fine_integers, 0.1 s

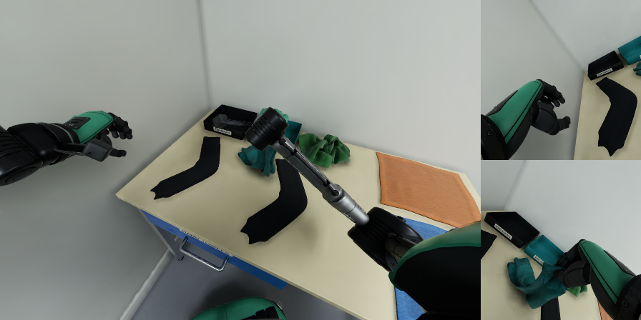R 521 -216 1008, 33 -20 -92, 80 -46 39, 0, tips 16 39 124, 21 53 126, 2 50 125, -13 47 122, -27 49 109. L 520 166 1047, 42 -10 -90, -87 24 -43, 30, tips 15 -24 124, 21 -70 125, 4 -69 125, -12 -70 121, -28 -72 109. Base. Head -15 40. Camera 122 -22 1332, 68 -20 -71, -26 -97 2
52054,-21607,100754,24077,13863,2667,0,1607,3914,12404,2129,5319,12650,165,4974,12473,-1259,4670,12157,-2737,4890,10944,51984,16624,104741,-17100,22413,-5013,3042,1520,-2403,12414,2066,-6952,12540,413,-6938,12528,-1227,-6981,12139,-2774,-7180,10917,0,0,0,-2631,6965

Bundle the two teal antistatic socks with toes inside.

51103,-20784,99296,24251,14366,2584,0,2092,7833,10102,1857,2708,11395,479,3925,11869,-1248,4660,12111,-2743,4884,10944,51993,16636,104736,-17101,22410,-5009,2994,1462,-2435,12400,2069,-6947,12542,454,-6978,12552,-1219,-6938,12131,-2757,-7145,10938,8,2,2,-2637,6965
